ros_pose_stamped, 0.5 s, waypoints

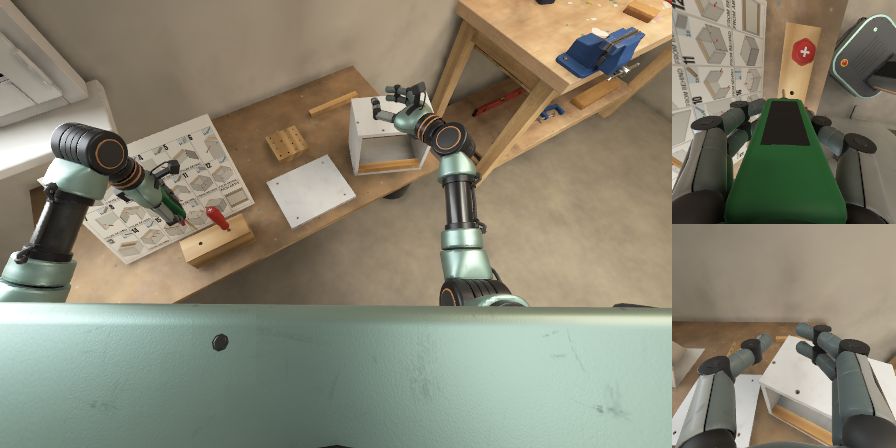R 694 -112 322, 82 52 -23, 54 -84 4, 26, tips 0 -22 146, 12 20 146, -12 21 146. L 420 388 236, 6 -1 -100, -82 -57 -4, 35, tips 0 26 144, 12 -26 146, -12 -26 146. Base. Camera 115 2 820, 42 0 -91, 1 -100 0
right_pose: {position: {x: 0.6941, y: -0.1121, z: 0.3222}, orientation: {x: -0.750, y: -0.233, z: -0.598, w: 0.160}}
right_gripper: {position: 0.0257}
right_thumb: {thumb_x: 0.0000, thumb_y: -0.0221, thumb_z: 0.1457}
right_index: {index_x: 0.0115, index_y: 0.0204, index_z: 0.1464}
right_middle: {middle_x: -0.0115, middle_y: 0.0210, middle_z: 0.1464}
left_pose: {position: {x: 0.4202, y: 0.3885, z: 0.2365}, orientation: {x: -0.886, y: 0.462, z: -0.029, w: 0.009}}
left_gripper: {position: 0.0348}
left_thumb: {thumb_x: 0.0000, thumb_y: 0.0261, thumb_z: 0.1445}
left_index: {index_x: 0.0115, index_y: -0.0261, index_z: 0.1459}
left_middle: {middle_x: -0.0115, middle_y: -0.0256, middle_z: 0.1461}
base: {forward: 0.0000, left: 0.0000, turn_left: 0.000}

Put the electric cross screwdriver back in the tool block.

right_pose: {position: {x: 0.6942, y: -0.1127, z: 0.3221}, orientation: {x: -0.751, y: -0.233, z: -0.597, w: 0.161}}
right_gripper: {position: 0.0263}
right_thumb: {thumb_x: 0.0000, thumb_y: -0.0217, thumb_z: 0.1457}
right_index: {index_x: 0.0115, index_y: 0.0206, index_z: 0.1468}
right_middle: {middle_x: -0.0115, middle_y: 0.0211, middle_z: 0.1466}
left_pose: {position: {x: 0.4009, y: 0.3904, z: 0.2257}, orientation: {x: -0.856, y: 0.517, z: -0.003, w: -0.008}}
left_gripper: {position: 0.0200}
left_thumb: {thumb_x: 0.0000, thumb_y: -0.0151, thumb_z: 0.1208}
left_index: {index_x: 0.0115, index_y: 0.0088, index_z: 0.1310}
left_middle: {middle_x: -0.0115, middle_y: 0.0094, middle_z: 0.1302}
base: {forward: 0.0005, left: 0.0000, turn_left: 0.000}
